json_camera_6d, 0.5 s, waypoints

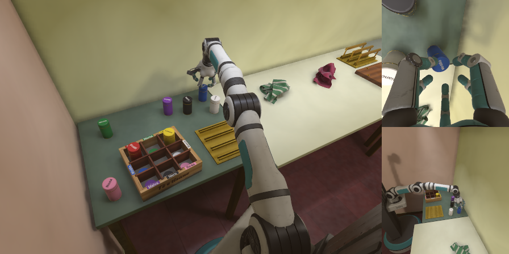R 71 -252 1169, -8 39 92, 46 -80 38, 59, tips 0 -37 147, 35 -11 146, 22 30 146, -22 30 147, -36 -11 146. Base. Camera 786, 1 -70 -71
{"arm": {"position": [0.071, -0.252, 1.169], "rotation": [-0.886, -0.448, 0.117, 0.457, -0.803, 0.383], "gripper": 0.059, "thumb": [0.000, -0.037, 0.147], "index": [0.035, -0.011, 0.146], "middle": [0.022, 0.030, 0.146], "ring": [-0.022, 0.030, 0.147], "little": [-0.036, -0.011, 0.146]}, "base": [0.000, 0.000, 0.000]}

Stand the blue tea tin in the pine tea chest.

{"arm": {"position": [0.071, -0.220, 1.204], "rotation": [-0.885, -0.451, 0.119, 0.460, -0.802, 0.380], "gripper": 0.059, "thumb": [0.000, -0.037, 0.147], "index": [0.035, -0.011, 0.146], "middle": [0.022, 0.030, 0.146], "ring": [-0.021, 0.029, 0.147], "little": [-0.036, -0.011, 0.146]}, "base": [0.000, 0.000, 0.000]}
